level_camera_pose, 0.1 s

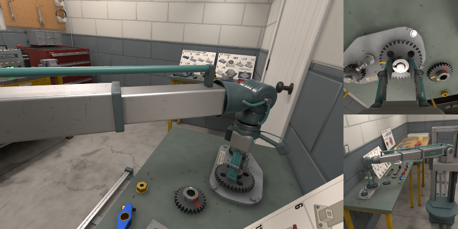R 211 344 417, 0 100 0, -60 0 -80, 39. Base. Camera 399, 3 39 92, 100 -7 0
R553586354500600500440500420039 B500500500

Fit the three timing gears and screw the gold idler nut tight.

R552587354500600500440500420027
